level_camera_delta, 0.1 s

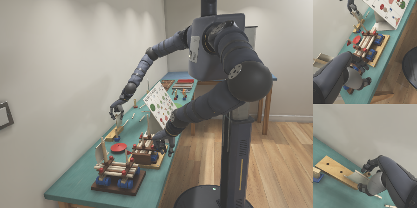R -289 521 1259, -1 100 0, -97 -1 25, 32, tips 15 23 125, 24 70 126, 6 71 125, -10 40 66, -21 39 60. L 8 497 779, 0 100 0, 66 0 -75, 20, tips 15 -29 125, 23 -64 125, 7 -65 125, -10 -40 66, -21 -39 60. Base. Camera 620, -2 33 94, 100 7 0

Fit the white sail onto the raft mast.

R500507500500500500491t500505500i500493500m500495500r500500499l500500499 L500500500500500500499t500500500m500500500r500500500l500500499 B500500500
